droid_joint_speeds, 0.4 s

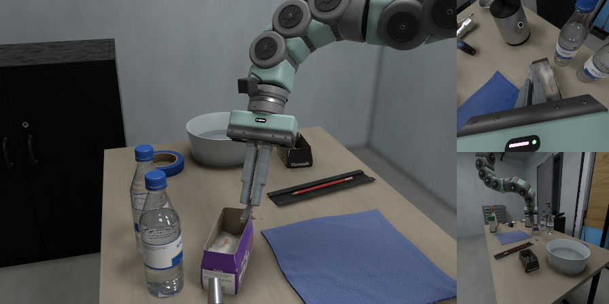R joints -41 -3 4 25 42 -33 78, 180 288 903, -49 31 -81, 54 84 0, 7. Torso joints 584. Base. Camera -414 472 1284, 88 -22 -43, -24 -97 -1

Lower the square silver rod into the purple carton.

[-0.09, 0.02, -0.01, -0.02, -0.05, 0.00, -0.04, 1.00, 0.000, 0.000, 0.000, 0.000]
